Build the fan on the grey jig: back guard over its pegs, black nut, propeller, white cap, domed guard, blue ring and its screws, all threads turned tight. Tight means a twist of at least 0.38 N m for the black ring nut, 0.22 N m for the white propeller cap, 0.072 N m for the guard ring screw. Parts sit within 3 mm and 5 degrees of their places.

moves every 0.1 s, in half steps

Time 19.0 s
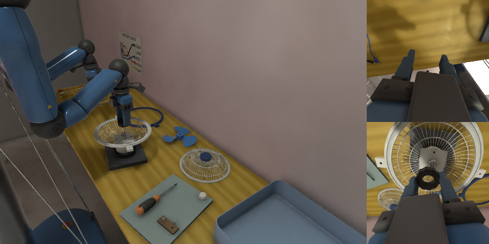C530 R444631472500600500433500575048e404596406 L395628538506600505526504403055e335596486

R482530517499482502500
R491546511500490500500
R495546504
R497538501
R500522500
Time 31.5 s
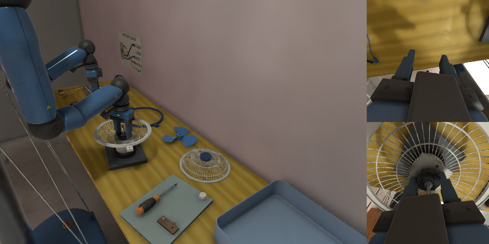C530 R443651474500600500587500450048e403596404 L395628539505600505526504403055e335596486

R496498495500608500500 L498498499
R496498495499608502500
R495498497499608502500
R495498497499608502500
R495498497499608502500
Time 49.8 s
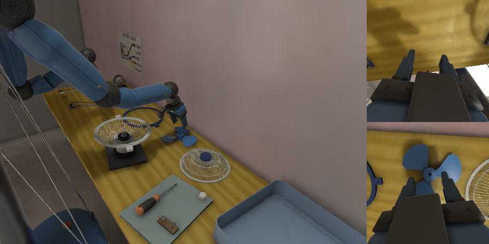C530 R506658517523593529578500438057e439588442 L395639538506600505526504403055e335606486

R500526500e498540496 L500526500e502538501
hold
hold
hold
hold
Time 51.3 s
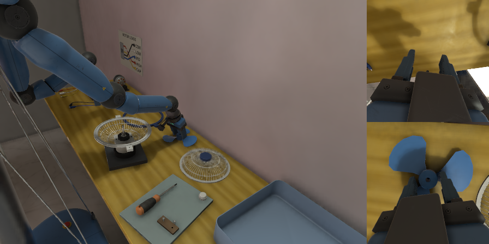C530 R507674516523593529579500439052e443588446 L395642539506600505526504403055e335611486

hold
R500500500500500500483
hold
hold
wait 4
R498498499500500500495
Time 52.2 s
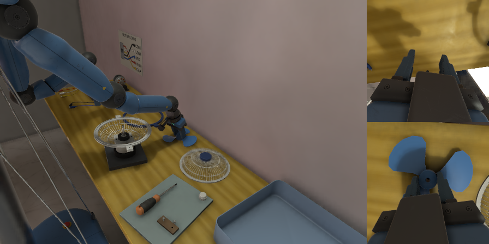C530 R507674516523593529579500439039e443588446 L395642539506600505526504403055e335611486

hold
hold
hold
R500494500e500496500 L498496499
R500482500e500482500 L498482499e498482499
R500466500e499468497 L500464500e500466500
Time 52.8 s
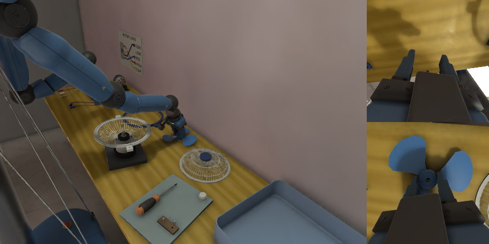C530 R506672516523593529579500439039e442587445 L395640538505600505526504403055e335609486

R500452500e498464496 L500454500e502460501
R498450499e496466495 L499452497e502460501
R498456499e498464496 L498456499e500460500
R500466500e502458501 L500466500e498460499
R500480500e506462506 L500482500e497468498
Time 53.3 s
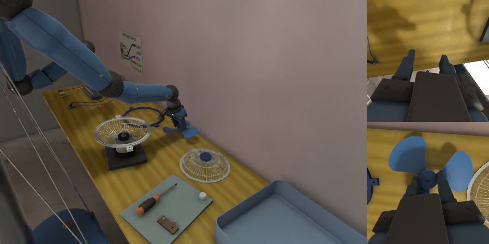C530 R506660516523593529579500439039e442576445 L395628538506600505526504403055e335598487

Re503482502
L500500500
hold
hold
R498496499
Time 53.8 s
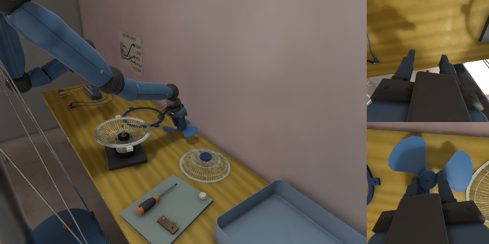C530 R506660516523593529579500439039e443574445 L395628538505600505526504403055e335596486

R491486495502498501500
R483470490500496500500
R471450482500494500500
R460432478500492500500
R446424470500488500500
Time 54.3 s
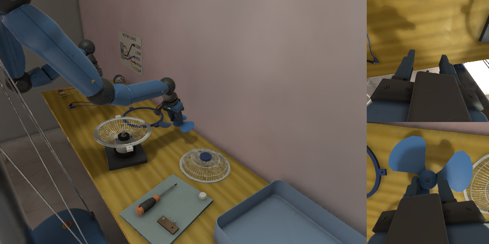C530 R500649513521593530582500442039e434583437 L395628538505600505526504403055e335596486

R436420464500486500500
R424430456500484500500
R415446451500480500500
R408464447499480502500
R404476447499480502500
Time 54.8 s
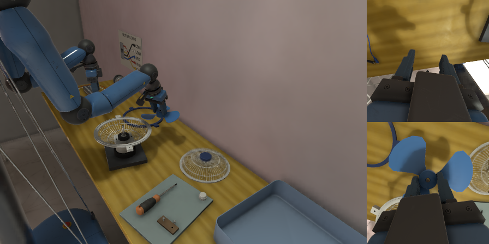C530 R479632500517593534590500456039e418593421 L395628538505600505526504403055e335596486

R400482445499478502500
R400484445500478500500
R400486445500478500500
R401488443499478502500
R407490449499478502500
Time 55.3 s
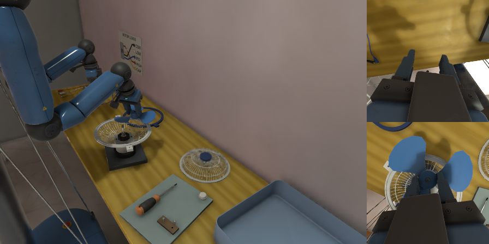C530 R451627484510593536597499476039e401596401 L395628538506600505526504403055e335596486

R416492454499480502500
R436494464499486502500
R456496476500490500500
R478498489
hold
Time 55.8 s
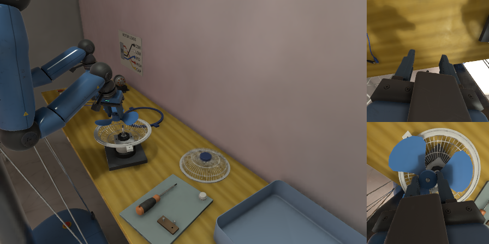C530 R436625475505593537599499488039e394595389 L395628538506600505526504403055e335596486

R500500500
hold
hold
R511504497
R522510495
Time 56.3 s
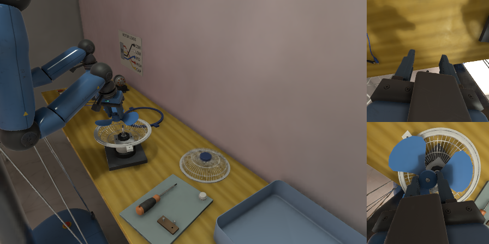C530 R437626475505593537599500487039e394595389 L395628538506600505526504403055e335596486

R527514493
R528516491
R519524492
R507532497
R501536498
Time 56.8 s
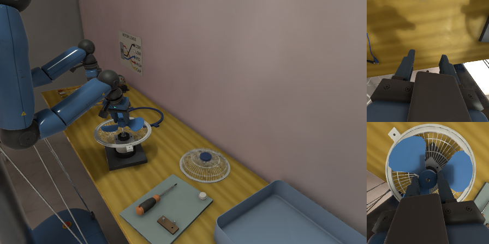C530 R443632474505593537599500487039e393595390 L395628538505600505526504403055e335596486

R500538500
R498536499
R498530499
R500518500
hold
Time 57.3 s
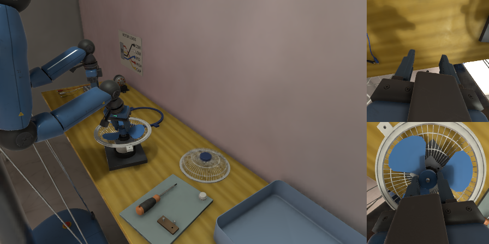C530 R443641474505593537599500487039e392595389 L395628538506600505526504403055e335596486

R499500497
hold
R498500499500498500512
hold
R501500498499500502500
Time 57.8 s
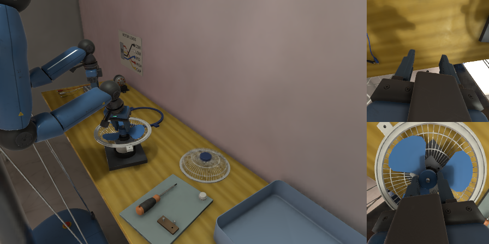C530 R443641474505593537599499488039e392595389 L395628538506600505526504403055e335596486

hold
R498500499
hold
hold
hold
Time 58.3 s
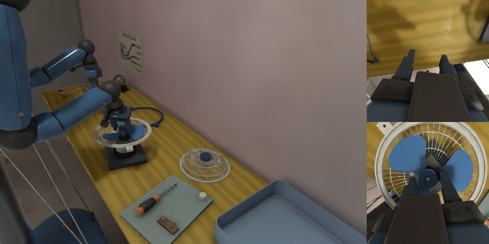C530 R442641474504593537599500488051e392595389 L395628538506600505526504403055e335596486

R500480500
R504462498
R512458491
R520464486498498499500
R524478484496498500500
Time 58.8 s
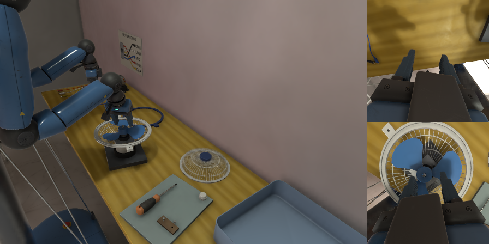C530 R446632471504593536599500489051e392595391 L395628538506600505526504403055e335596486

R526492483
R536500475496498500500
R547504465493496500500
R552504464493496500500
R549506464493498500500
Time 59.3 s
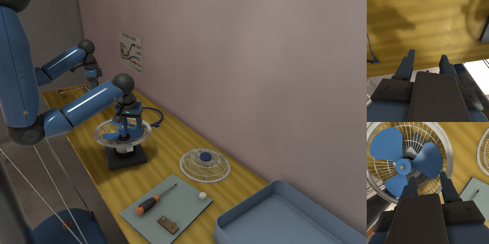C530 R457633463503595531600500492051e395596396 L395628538506600505526504403055e335596486

R541506471495498501500
R533506476496498500500
R542506469494498499500
R554510460493496500500
R553512462493496500500
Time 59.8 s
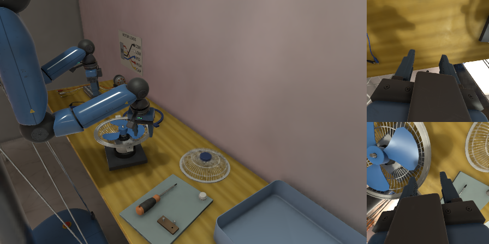C530 R470635454501597526600500495051e400596401 L395628538506600505526504403055e335596486

R546510467493498500500
R537508473496498500500
R533510476496498500500
R547516465493496500500
R566522453491496499500
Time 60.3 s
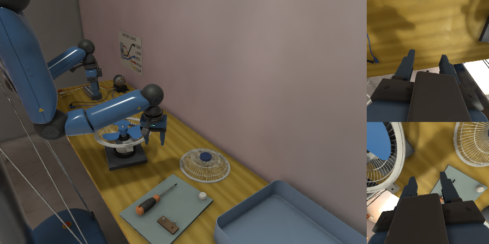C530 R483639445500598521600500498051e408596404 L395628538506600505526504403055e335596486

R582530442489496498500
R590534435488494500500
R594536433487494499500
R594536433488494497500
R591534434487494499500
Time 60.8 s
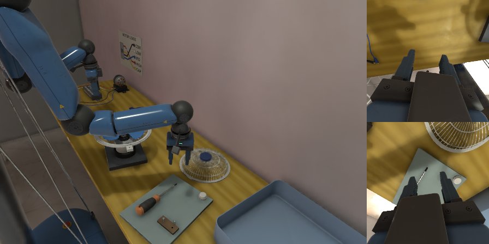C530 R508649427499600510600500503051e427593407 L395628538506600505526504403055e335596486

R591532434487494499500
R587532438489494498500
R578530444489496498500
R560520459492498498500
R538512476495498497500
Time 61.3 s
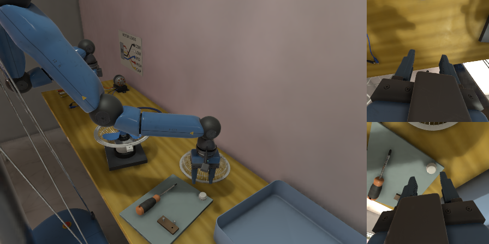C530 R528657413499600501600501507051e450583406 L395628538505600505526504403055e335596486

R516506489497498498500
hold
hold
hold
hold
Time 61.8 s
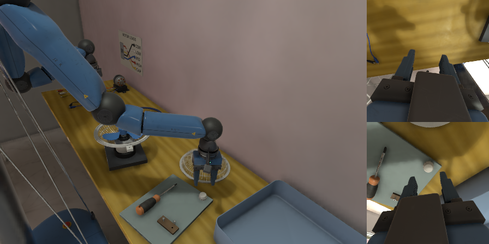C530 R529657412500600500600500508051e452581406 L395628538506600505526504403055e335596486

hold
R502500501
R502500501
hold
hold
R500504500 L500504500
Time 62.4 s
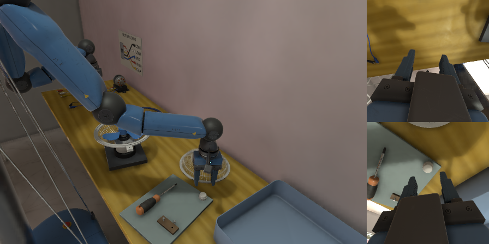C530 R530657412500600500600500508051e452581406 L395628538506600505526504403055e335596486

R500516500e500516500 L500516500e500516500
R500526500e500530500 L500526500e500530500
R498528499e498532499 L500526500e500532500
R500516500e500518500 L500516500e500518500
hold
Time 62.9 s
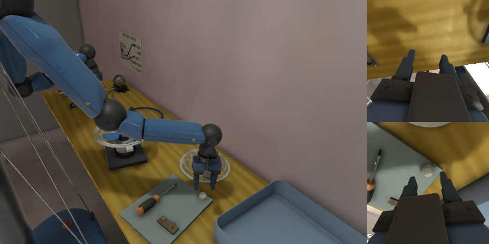C530 R530663412500600500600500508051e452587406 L395633538505600505526504403055e335602486

hold
hold
L500500500
R500500500500500500495
R500512500
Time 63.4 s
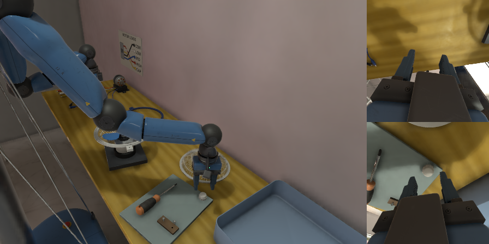C530 R530663412500600500600500508051e452586406 L395633538506600505526504403055e335602486

R501530498
R499540497
R499540497
R500536500
R500530500
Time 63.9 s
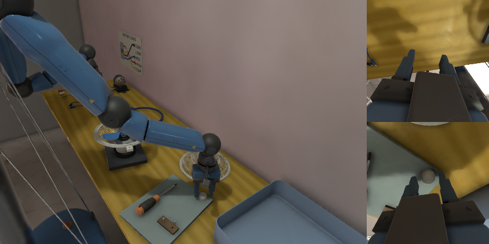C530 R530673412500600500600500508046e456583406 L395633538506600505526504403055e335602486

R500520500
hold
hold
R498500499
hold
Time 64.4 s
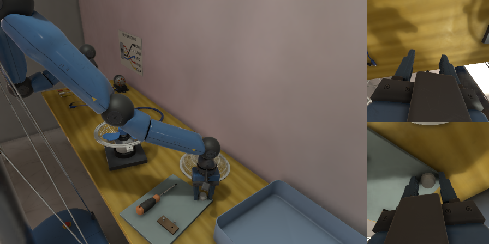C530 R530676412500600500600500508046e458582406 L395633538506600505526504403055e335602486

hold
R497500501
hold
hold
R500498500500500500478
hold
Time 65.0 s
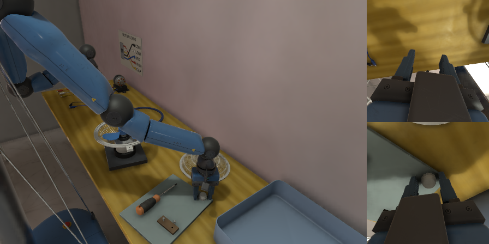C530 R530676412500600500600500508046e458583406 L395633538506600505526504403055e335602486

hold
hold
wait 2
R498500499500500500495
hold
R500494500e500496500 L500494500
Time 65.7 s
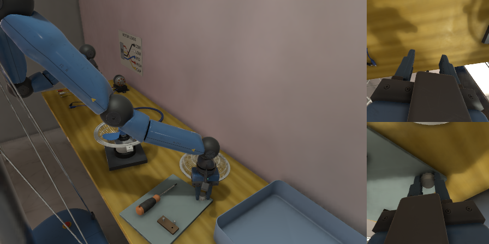C530 R529675412500600500600500508029e457583406 L395633538506600505526504403055e335602486

R500482500e500482500 L500482500e500484500
R500472500e502470501 L500472500e498472499
R500472500e502470501 L498472499e498472499
R500484500e500482500 L498484499e498484499
hold
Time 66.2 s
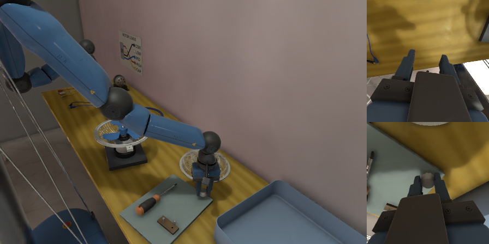C530 R530670412500600500600500508029e458577406 L395628538506600505526504403055e335596486

hold
hold
hold
R485490510500490500500
R469480521500478500500
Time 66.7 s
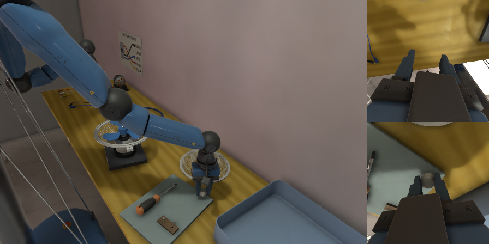C530 R528669412500600500599500511029e455579406 L395628538505600505526504403055e335596486

R449468535500464500500
R433458546500452500500
R421450553500442500500
R414446561500436500500
R412446564499434502500
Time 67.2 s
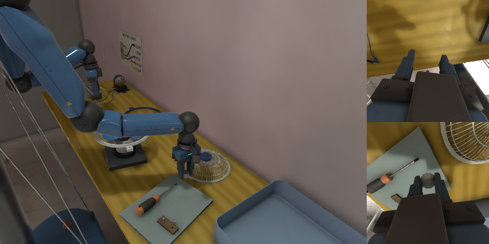C530 R510657425501600500583499555029e431591408 L395628538505600505526504403055e335596486

R412446561501434503500
R421452553501440503500
R435460545502450501500
R453470535502464501500
R467480524500474500500
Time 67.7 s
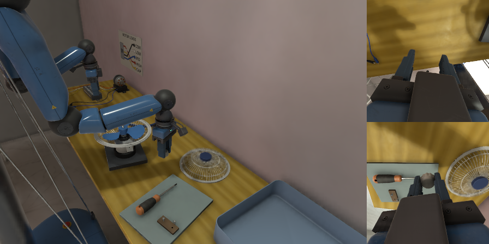C530 R490645439500600500546500589029e417595408 L395628538506600505526504403055e335596486

R466480526499472502500
R454474533499464502500
R444470539500458500500
R440470541502458501500
R450480533502466501500
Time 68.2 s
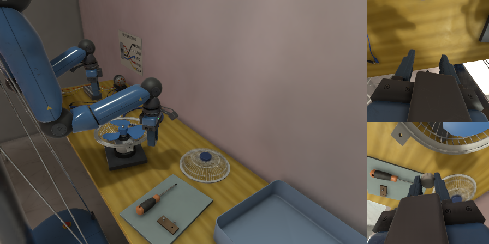C530 R477638448500600500513500599029e410596407 L395628538505600505526504403055e335596486

R467488524500476500500
R463492527499472502500
R450490537502460501500
R428486550502446501500
R411482563500434500500
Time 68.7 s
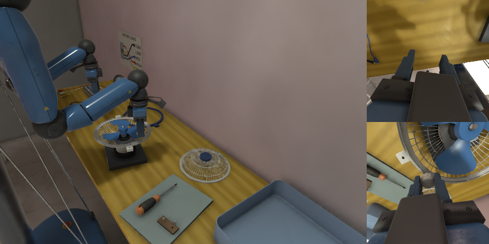C530 R463635458500600500476500597029e406596405 L395628538505600505526504403055e335596486

R407484565500430500500
R412486561501434503500
R433488546501450503500
R456492530502468501500
R478496517502484501500
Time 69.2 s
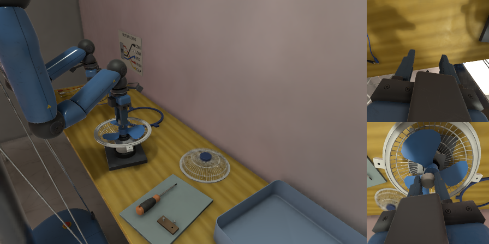C530 R442631472501600500430500572029e404596406 L395628538506600505526504403055e335596486

hold
hold
R500500500500500500500
hold
R503506502
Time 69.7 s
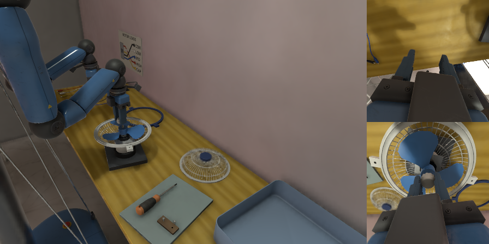C530 R441631473500600500429500570029e404596406 L395628538506600505526504403055e335596486

R507514504
R506518506
R506520506
R505520503
R502518501
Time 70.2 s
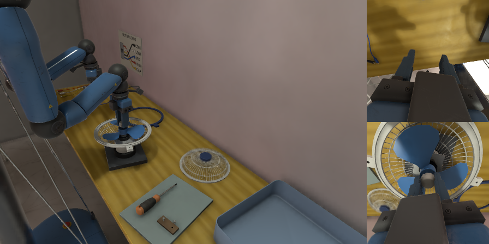C530 R443637474500600500429500570029e404596406 L395628538506600505526504403055e335596486

R498512499
hold
hold
R500502500500548500500 L500500500
R500502500500594500500
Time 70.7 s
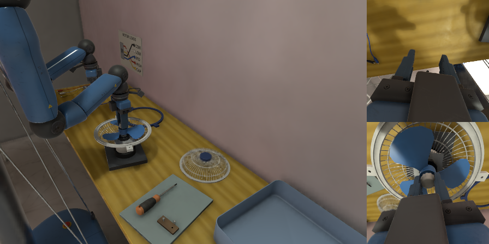C530 R443637474500600500448500586029e404596406 L395628538506600505526504403055e335596486

R500502500500606500500
R500502500500608500500
R500502500500610500500
R500502500500610500500
R500502500500610500500
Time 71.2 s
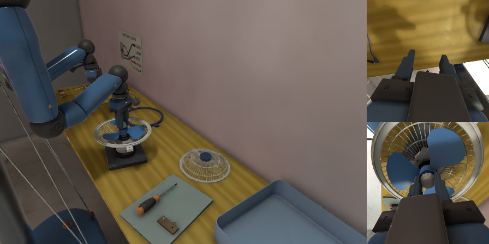C530 R443638474500600500547500588029e404596406 L395628538506600505526504403055e335596486

R500500500500610500500
R500500500500610500500
R500500500501608498500
R500500500501606498500
R500500500500608500500
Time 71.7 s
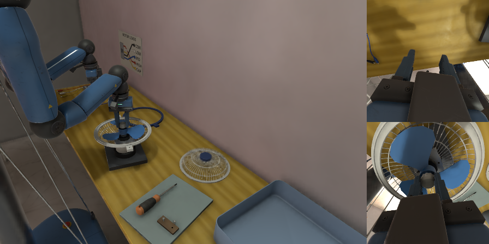C530 R443638474500600500600500504029e404596406 L395628538506600505526504403055e335596486

R500500500500608500500
R500500500501608498500
R500500500500608500500
R500500500500608500500
R500500500500608500500
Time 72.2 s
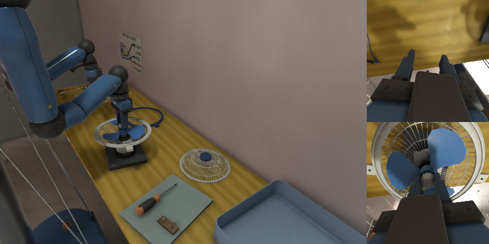C530 R443638474500600500554500416029e404596406 L395628538506600505526504403055e335596486

R500500500500608500500
R500500500498608499500
R500500500500608500500
R500500500500608500500
R500500500498608499500
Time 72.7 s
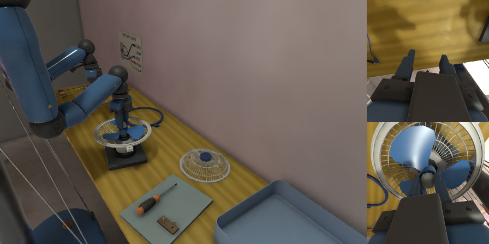C530 R443638474500600500455500411029e404596406 L395628538506600505526504403055e335596486

R500500500500608500500
R500500500500608500500
R500500500498608499500
R500500500500608500500
R500500500500606500500
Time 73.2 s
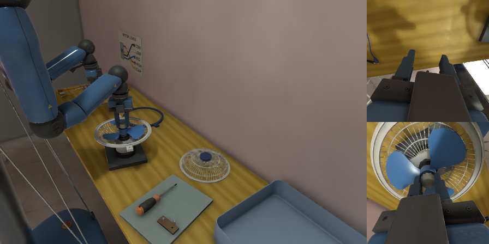C530 R443638474500600500400500494029e404596406 L395628538506600505526504403055e335596486

R500500500500600500500
R500500500500562500500
hold
R500500500500504500500
hold
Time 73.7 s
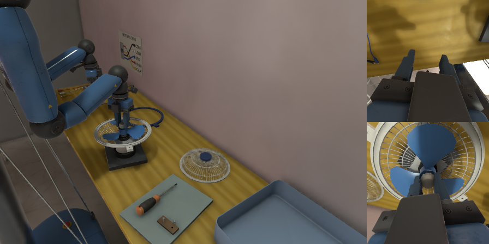C530 R443638474500600500405500532029e404596406 L395628538506600505526504403055e335596486

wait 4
R502498501
hold
hold
R500500500
hold
hold
hold
R500500500500500500510
R500500500500500500508
hold
hold
hold
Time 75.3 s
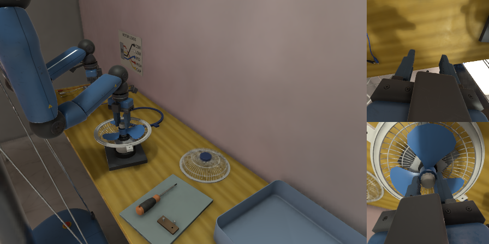C530 R443638474500600500405500532037e404596406 L395628538506600505526504403055e335596486

hold
R500498500500482500500
R500498500500440500500
R500498500500406500500
R501500498500392500500
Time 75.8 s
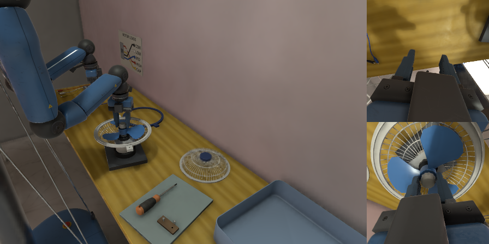C530 R443638474500600500400500491037e404596406 L395628538506600505526504403055e335596486

R501500498500390500500
R500500500500392500500
R500500500500392500500
R500500500500392500500
R500500500500392500500
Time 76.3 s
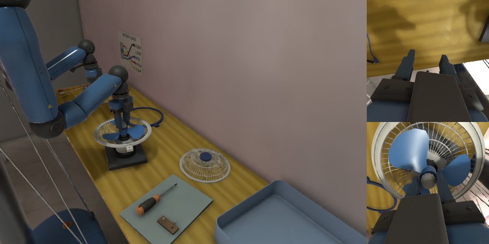C530 R443638474500600500458500409037e404596406 L395628538506600505526504403055e335596486

R500498500500392500500
R500498500498392499500
R500500500498392499500
R500500500499392502500
R500500500499390502500
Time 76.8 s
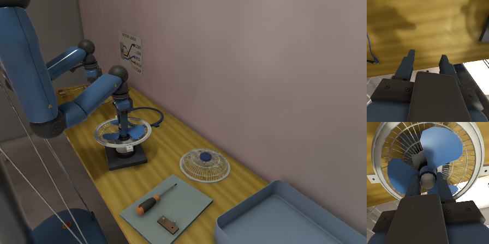C530 R443638474500600500557500418037e404596406 L395628538506600505526504403055e335596486

R500500500500390500500
R498500499500392500500
R498498499500392500500
R500498500500392500500
R500500500500392500500
